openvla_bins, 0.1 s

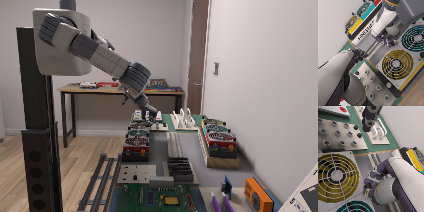R -62 103 1340, -2 97 23, 74 -14 66, 6, tips 15 35 125, 23 56 126, 6 55 126, -10 43 56, -22 42 50. L -150 -1 1441, -4 97 23, -95 -10 28, 96, tips 15 28 114, 21 -121 115, 4 -122 116, -13 -122 112, -28 -117 92. Base. Camera 1299, 3 -97 -22

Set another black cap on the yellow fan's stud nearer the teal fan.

128 131 129 128 128 128 0 128 128 128 128 128 128 128 128 128 128 128 128 128 128 128 128 128 128 128 128 128 255 128 128 128 128 128 128 128 128 128 128 128 128 128 128 128 128 128 128
